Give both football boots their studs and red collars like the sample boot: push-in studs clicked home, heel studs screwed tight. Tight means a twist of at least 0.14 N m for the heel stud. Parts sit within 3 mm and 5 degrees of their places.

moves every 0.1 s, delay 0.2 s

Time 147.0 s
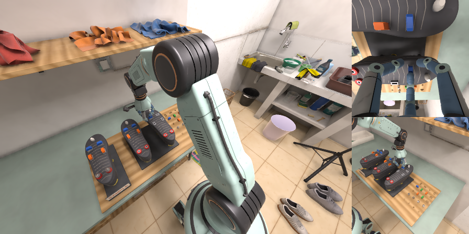C548 R457631369501600501490499600031t500476647i521512647m480512646e504527308

Rm497502501
hold
Rt500496500i504503500m493504500
R500498500t500495500m492505500
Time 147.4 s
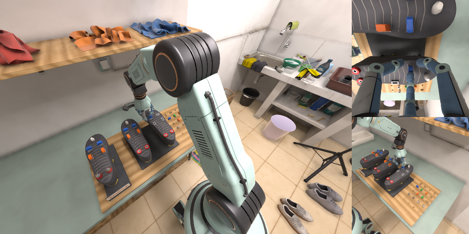C548 R456630369500600500490500600032t500476647i521512647m479512648e504527308

R501495501m492505500
R506492504500497500500m498501499
R513492507500495500500m502499499
R522495512500494500500m503498499
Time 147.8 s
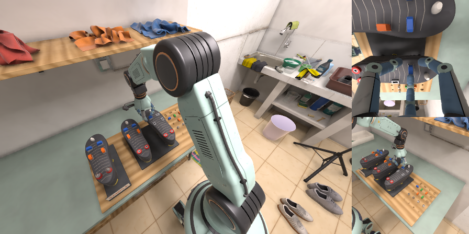C548 R457629369500600500490500599044t500471647i524514647m472517648e505526308

R531499517500492500500
R540502522500491500500
R546505525500490500500
R548509527500490500500
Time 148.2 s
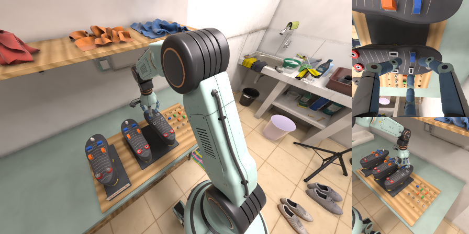C548 R468627375500600500479500598042t500471647i525514647m474515647e510525310

R547514526500490500500
R544520525500489499500
R541526523501489499500
R537534521501490499500
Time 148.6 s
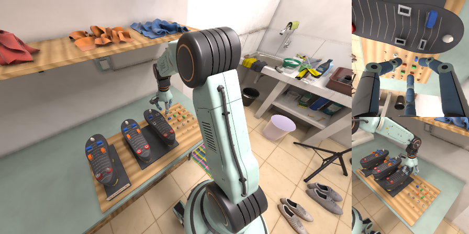C548 R489632386499600499464500593042t500471647i525514647m474515647e517527317

R530540517501491500500
R522545512501491500500
R515546508500491499500
R508539504500492499500
